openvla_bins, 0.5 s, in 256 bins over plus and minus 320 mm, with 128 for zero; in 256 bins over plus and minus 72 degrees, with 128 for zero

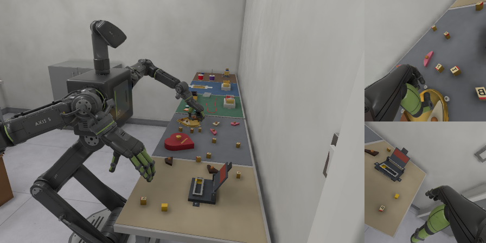R -146 142 714, -3 93 38, 99 8 -14, 96, tips 15 -12 123, 21 106 124, 4 106 125, -13 107 122, -28 104 102. L 84 0 1517, -3 93 37, -92 -17 35, 12, tips 18 -28 106, 17 -66 108, 6 -43 74, -10 -40 65, -22 -39 59. Base. Camera 611, 3 -92 -38

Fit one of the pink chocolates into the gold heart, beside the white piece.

128 128 128 128 128 128 255 128 128 128 128 128 128 128 128 128 128 128 128 128 128 128 164 140 104 128 137 132 30 128 128 128 128 128 128 128 128 128 128 128 128 128 128 128 128 128 128
